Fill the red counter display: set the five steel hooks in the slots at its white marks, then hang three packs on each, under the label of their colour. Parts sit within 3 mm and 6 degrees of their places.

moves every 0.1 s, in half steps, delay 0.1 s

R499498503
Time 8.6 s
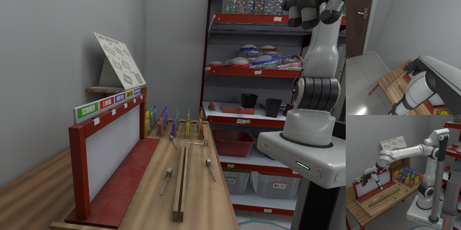C514 R570484322500600499404500472136t521485675i530648677m506649678r482650673l460647646e636433433

R499504503
R499516503e500516500
R501532502e500534500
R501544502e501542502
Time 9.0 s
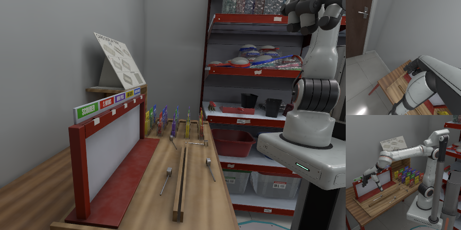C514 R570490322500600499404500472136t521485675i530648677m506649678r482650673l460647646e636437433

R499548503e501540502
R499542504e501540502
R501540504e501542502
R501538502e500542500
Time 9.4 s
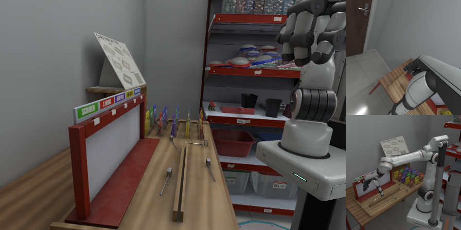C514 R570498323500600499404500472136t521485675i530648677m506649678r482650673l460647646e636446433

R499538503e500542500
R499540503e500542500
R501532502e500540500
R501520502e499532498
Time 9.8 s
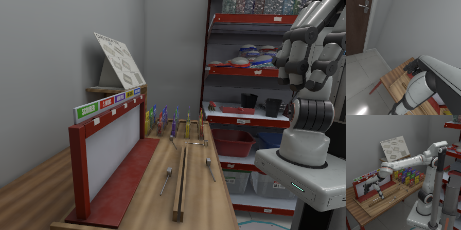C514 R570507323500600499404500472136t521485675i530648677m506649678r482650673l460647646e636455433

hold
hold
hold
hold
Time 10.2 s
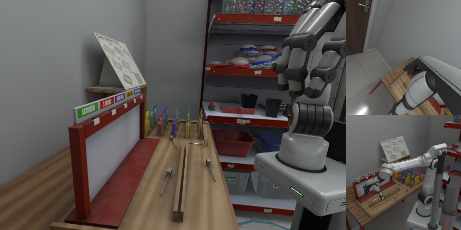C514 R570508323500600499404500472136t521485675i530648677m506649678r482650673l460647646e636457433

hold
Rm500499500
Ri498500500m500483501r500491501l500499501
Ri495500500m501438481r500454496l502475509
Ri493500499m502419447r502414462l507431500
Ri494500499m503437436r503423433l510412463
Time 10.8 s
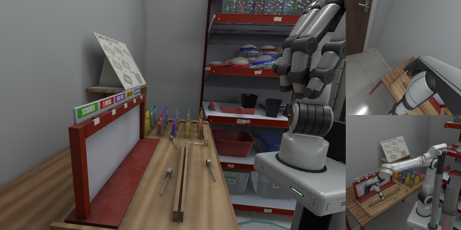C514 R570508323500600499404500472121t521485675i526648677m506605670r482619672l461632652e636457433

Rm502474453r503459429l507439435
Rr501491459l503478442
Rm500498491r501499486l500500472
Rm500500494r500500497l501500495
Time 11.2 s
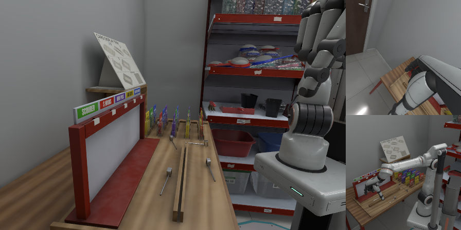C514 R570508323500600499404500472099t521484675i522648676m509561611r485557597l469555590e636457433

Rr500500498l501500497
hold
hold
hold
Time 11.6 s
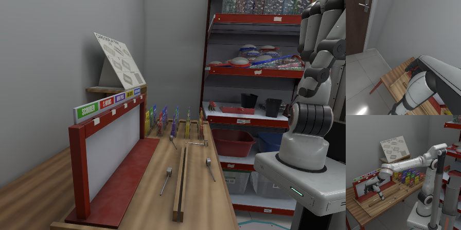C514 R570508323500600499404500472099t521484675i522648676m509562606r486557594l470555585e636457433

hold
R496500514499500498500t500503501i499489502
R490504531501498496500t500509501i500484502
R478510559502498489500t500511501i500482501
R466518582505496483500t500511500i500487500
R457528598506496481500t500512500i500487500
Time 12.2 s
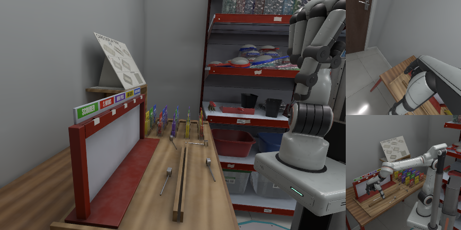C514 R567510332506600501405506470080t522494677i522630678m509562606r486557594l470555585e640458437

R452534602506496481500t500513500i500486500
R450538603507494483500t500513500i500487500
R448540604507494485500t500512500i500494500
R449540601508494487500t500512500i500495500
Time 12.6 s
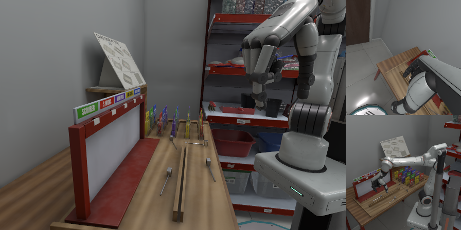C514 R557518354520598505408521466057t522510676i522614678m509562606r486557594l470555585e648459435

R447542602509494488500t500511500i500496500
R447544602509494490500t500502500i500495500m500500499r500500499l500500499
R449544601508492493500t500513499i501483498m500500496r500501497l500501497
R450544598508492497500t500502500i499500500m500500499r500501500l500500499
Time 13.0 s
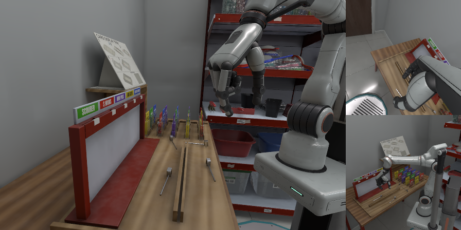C514 R546527376529595511413531463044t522520677i522609678m509562605r486557594l470555585e647458427

R452544598508492499500t500509500i500495500r500501500
R454546597510492503500t500497500i499509501m500500502r500500502
R452546598510494505500t500498500
R453544595510494509500
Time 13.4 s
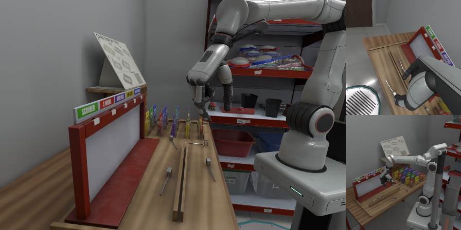C514 R535537398529594517415534459037t522526676i521606678m509561605r486557593l469555584e642457422

R454546597509492514500
R456546596510492516500
R456546596510492517500
R455548595512492521500
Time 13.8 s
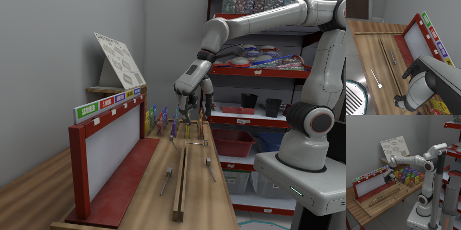C514 R524548420520595523415529456041t522524676i521610678m509562605r486557594l469555584e636456421

R456550596513492523500
R457548594511492526500
R458548591512494528500
R463546581512494528500
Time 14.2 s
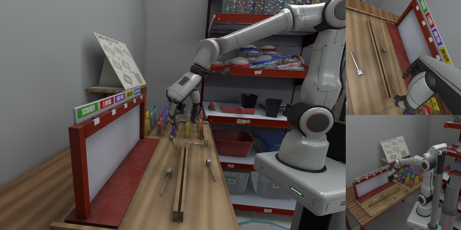C514 R512560445501595532413517453041t522523676i521610678m509562605r486557594l469555584e630456421

R467544573511494526500
R470542566511496524500
R476536551507496521500
R481532541507496519500
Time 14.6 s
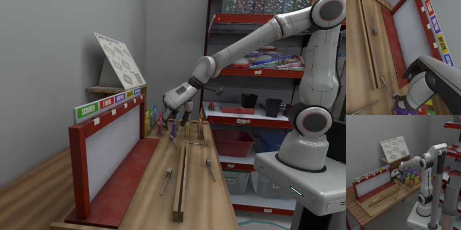C514 R505568458487592537413507451041t522523676i521610678m509562605r486557594l469555584e624456424

R484528533507498514500
R491524522505498509500
R493514511505498507500
hold
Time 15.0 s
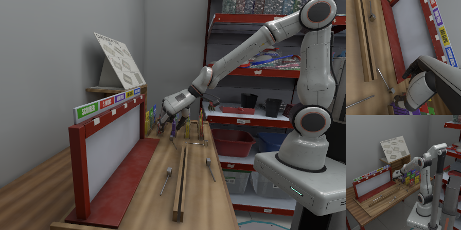C514 R502574466478589540413501450041t522523676i521610678m509562605r486557594l469555584e620457426

R499500498501500502500
R501498497
hold
hold
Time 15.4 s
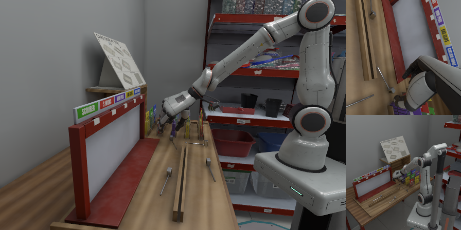C514 R502574466477589540413500450041t522523676i521610678m509562605r486557594l469555584e620457426

hold
R502498499
R502496499
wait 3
R503506503t500506500i500495500
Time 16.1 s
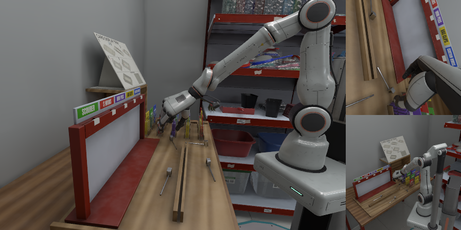C514 R502574466477589540413500450041t522523676i521610678m509562605r486557594l469555584e620457426

R506514506t500512500i500490500
R510520511t500513500i500488500
R511524513t500511500i500488500
R508528510t500503499i500496499r500500499
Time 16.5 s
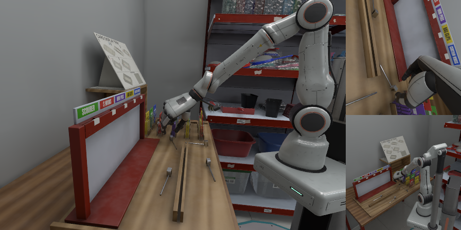C514 R503578468477589540413500450022t522537676i521598678m509561605r486557594l469555584e618457427

R504528505t501514497i502485497m500500497r500500497l501501498
R503522501t500501500i500497500m500500501r500499500l501500500
R502516499t501506499i501492499m500500499r500500499l501500500
R502508499t501517496i502482495m500501497r500501497l500501498
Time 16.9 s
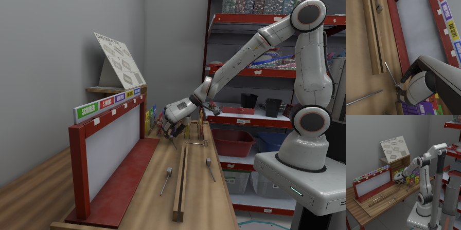C514 R504584468477589540413500450010t522544675i523589677m509561604r486557593l470555584e615458429

Rt499499501i499500500m500501501r500501501l500500501
Rt500506499i500494499m500500499r500500499l500500499
Rt499488503i497513503m500500503r500500503l500500502
Rt500492502i499509502m500500502l500500501
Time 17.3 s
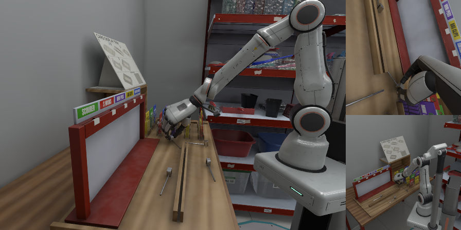C514 R504584468477589540413500450003t522548675i523584676m509562603r486557592l469556583e615458429

Rt499497502i499504502r500500502
Rt500506500i500497500
Rt500508500i500495500
Rt500507500i500495500
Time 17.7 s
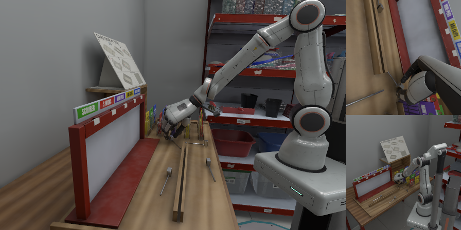C514 R504584468477589540413500450007t521547677i522588678m509562605r486557594l469555584e615458429

Rt500505500i500496500
Rt500505500i501495500
Rt500505500i501495500
Rt500501500i500499500
